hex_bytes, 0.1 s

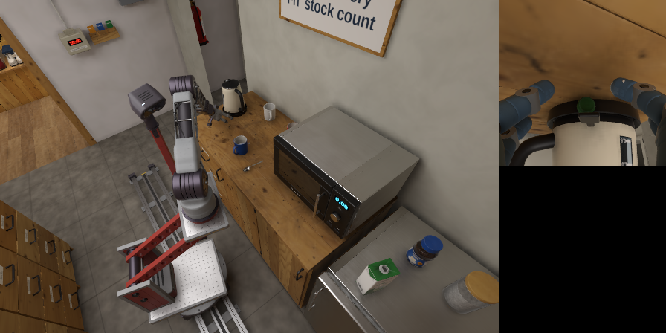R -278 1051 1362, 33 79 51, -86 3 51, 50, tips 18 -33 146, 18 33 146, -18 73 147, -18 -59 147. Base. Camera 1978, -7 75 65, 100 9 0

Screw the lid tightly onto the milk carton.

7F282582D8027A282B9B6800800800800800800800800800800800800800800800
